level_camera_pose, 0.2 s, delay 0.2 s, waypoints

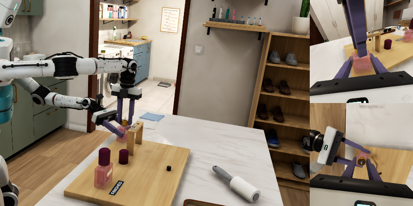R -95 482 1260, 0 100 0, 95 0 -30, 40. L -85 533 1253, 79 29 -55, -57 0 -82, 66. Camera 603, 3 29 96, 100 -9 0
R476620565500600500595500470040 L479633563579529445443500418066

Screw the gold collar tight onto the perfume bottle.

R477620565500600500600500506040 L479633563579529446443500418052
